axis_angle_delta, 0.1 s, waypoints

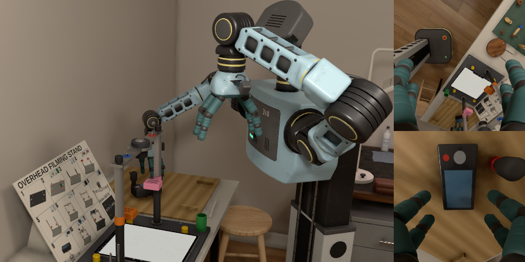R 317 -552 94, -1 0 -100, 23 -97 0, 70, tips 19 -43 131, 19 43 131, -19 43 131, -19 -43 131. L 312 234 513, 0 0 -100, 100 0 0, 112, tips 19 66 131, 19 -66 131, -19 -66 131, -19 66 131. Base. Camera 683 1182 820, -29 -91 -29, -96 29 4

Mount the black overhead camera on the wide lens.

right position: -0.1 -0.1 -1.7; rotation: -0.26 -0.64 -0.72 0.7; gripper: 7.1; thumb: 0.0 0.0 0.0; index: 0.0 0.1 0.0; middle: 0.0 0.1 0.0; ring: 0.0 -0.1 0.0
left position: 0.0 0.0 0.0; rotation: -0.01 -0.06 -1.00 0.5
base: 0.0 0.1 0.0
